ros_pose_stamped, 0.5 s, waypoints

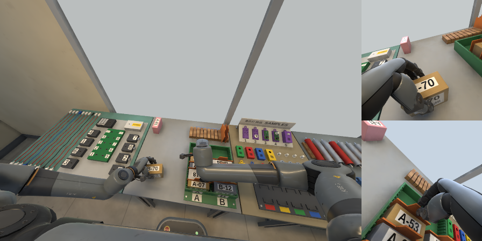R 479 -76 118, 5 -13 -99, 100 -7 6, 0, tips 16 41 123, 24 54 125, 6 54 124, -14 42 56. L 378 187 67, 5 -39 -92, -99 -13 0, 59, tips 17 -8 124, 27 -85 125, 6 -81 125, -13 -40 67. Base. Camera 129 6 742, 68 6 -73, 9 -100 0
right_pose: {position: {x: 0.4788, y: -0.0757, z: 0.1176}, orientation: {x: 0.730, y: 0.679, z: -0.024, w: 0.066}}
right_gripper: {position: 0.0000}
right_thumb: {thumb_x: 0.0160, thumb_y: 0.0410, thumb_z: 0.1232}
right_index: {index_x: 0.0241, index_y: 0.0537, index_z: 0.1251}
right_middle: {middle_x: 0.0056, middle_y: 0.0542, middle_z: 0.1240}
right_ring: {ring_x: -0.0135, ring_y: 0.0425, ring_z: 0.0565}
left_pose: {position: {x: 0.3779, y: 0.1869, z: 0.0666}, orientation: {x: 0.736, y: -0.646, z: 0.154, w: 0.133}}
left_gripper: {position: 0.0586}
left_thumb: {thumb_x: 0.0165, thumb_y: -0.0080, thumb_z: 0.1240}
left_index: {index_x: 0.0270, index_y: -0.0849, index_z: 0.1252}
left_middle: {middle_x: 0.0056, middle_y: -0.0813, middle_z: 0.1250}
left_ring: {ring_x: -0.0131, ring_y: -0.0401, ring_z: 0.0667}
base: {forward: 0.0000, left: 0.0000, turn_left: 0.000}

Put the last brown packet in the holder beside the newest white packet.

right_pose: {position: {x: 0.4791, y: -0.0755, z: 0.1102}, orientation: {x: 0.731, y: 0.679, z: -0.023, w: 0.063}}
right_thumb: {thumb_x: 0.0240, thumb_y: 0.0760, thumb_z: 0.1042}
right_index: {index_x: 0.0221, index_y: 0.0317, index_z: 0.1142}
right_middle: {middle_x: 0.0056, middle_y: 0.0373, middle_z: 0.1141}
right_ring: {ring_x: -0.0133, ring_y: 0.0421, ring_z: 0.0571}
left_pose: {position: {x: 0.3777, y: 0.1869, z: 0.0655}, orientation: {x: 0.736, y: -0.645, z: 0.154, w: 0.138}}
left_gripper: {position: 0.0506}
left_thumb: {thumb_x: 0.0166, thumb_y: -0.0137, thumb_z: 0.1240}
left_index: {index_x: 0.0268, index_y: -0.0787, index_z: 0.1252}
left_middle: {middle_x: 0.0056, middle_y: -0.0813, middle_z: 0.1249}
left_ring: {ring_x: -0.0130, ring_y: -0.0400, ring_z: 0.0676}
